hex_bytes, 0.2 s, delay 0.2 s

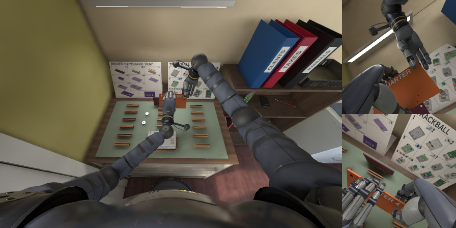R 79 498 485, -17 85 -49, 1 50 87, 20, tips 15 30 124, 21 64 126, 4 65 125, -13 65 121, -28 67 109. L 15 526 474, 11 55 83, -1 84 -55, 87, tips 15 5 124, 21 -97 126, 4 -96 125, -12 -96 121, -27 -93 108. Base. Head 0 54. Camera 716, 0 81 58, 100 0 0

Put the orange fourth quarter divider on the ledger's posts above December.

7B37F37427A77F9802CB68008008008008008008008008008008008008008008007FB8147F57D58007FC410800800800800800800800800800800800800800800800800800800800800
